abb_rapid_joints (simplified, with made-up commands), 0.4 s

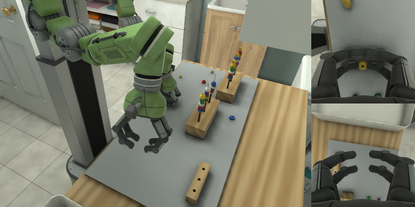R joints 14 -12 87 40 112 133 -80, 513 -386 208, 6 -33 -94, -98 -18 0, 24, tips 18 -21 130, 18 20 131, -18 20 130, -18 -20 130. L joints -36 -16 48 69 120 135 -16, 388 20 12, 0 19 -98, 100 0 0, 0, tips 18 9 126, 18 -5 125, -18 -16 129, -18 15 129. Torso joints 791. Base. Camera 713 -689 649, -36 68 -64, 88 47 0
T_ROB_R: MoveAbsJ [14.1,-12.1,86.5,40.2,112.1,133.3,-79.8], v10, fine, tool0;
T_ROB_R: g_MoveTo 24.4;
T_ROB_R: Set_thumb [18.3,-20.6,130.2];
T_ROB_R: Set_index [18.4,19.9,130.5];
T_ROB_R: Set_middle [-18.4,19.9,130.5];
T_ROB_R: Set_ring [-18.4,-20.2,130.3];
T_ROB_L: MoveAbsJ [-36.2,-16.2,47.7,68.6,120.5,134.8,-16.0], v10, fine, tool0;
T_ROB_L: g_MoveTo 0.0;
T_ROB_L: Set_thumb [18.4,9.0,126.5];
T_ROB_L: Set_index [18.4,-5.4,124.7];
T_ROB_L: Set_middle [-18.4,-16.2,129.1];
T_ROB_L: Set_ring [-18.4,15.2,128.7];
Set_torso [790.9];
Set_base [0.0,0.0,0.0];

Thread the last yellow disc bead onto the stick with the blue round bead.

T_ROB_R: MoveAbsJ [14.0,-12.0,86.4,40.1,112.1,133.2,-79.7], v10, fine, tool0;
T_ROB_R: Set_thumb [18.3,-20.7,130.3];
T_ROB_R: Set_index [18.4,20.0,130.5];
T_ROB_R: Set_middle [-18.4,19.9,129.9];
T_ROB_R: Set_ring [-18.4,-20.3,129.7];
T_ROB_L: MoveAbsJ [-36.3,-16.1,47.6,68.5,120.5,134.8,-16.0], v10, fine, tool0;
T_ROB_L: g_MoveTo 15.4;
T_ROB_L: Set_thumb [18.4,15.2,130.1];
T_ROB_L: Set_index [18.4,-15.7,130.1];
T_ROB_L: Set_middle [-18.4,-15.4,131.8];
T_ROB_L: Set_ring [-18.4,16.7,131.1];
Set_base [-0.1,0.1,0.0];
